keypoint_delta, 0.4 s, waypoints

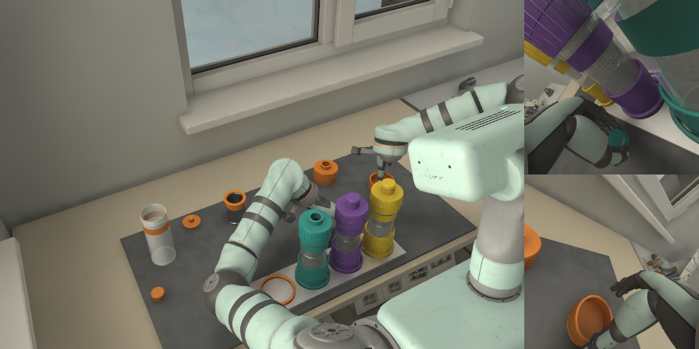R 303 823 966, 0 100 0, 38 0 93, 81, tips 12 -8 104, 18 86 105, 3 87 106. L 130 840 766, 0 100 0, -100 0 -4, 25, tips 12 -19 104, 18 -56 106, 4 -56 105. Base. Camera 886, -2 65 76, 100 3 0

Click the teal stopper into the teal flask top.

R500500500t500500500i500500500m500500500 L451437486515500496485500501t501491499i499507498m500502500 B500500500
